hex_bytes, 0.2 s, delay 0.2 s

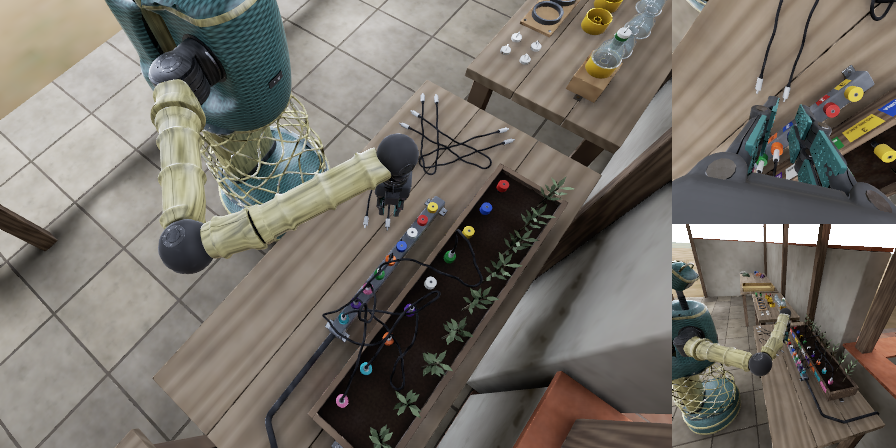R 89 952 478, 0 100 1, 99 0 -13, 25. Camera 1100, -5 91 41, 100 5 0

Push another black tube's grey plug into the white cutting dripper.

86D80B8EF800800800D3C
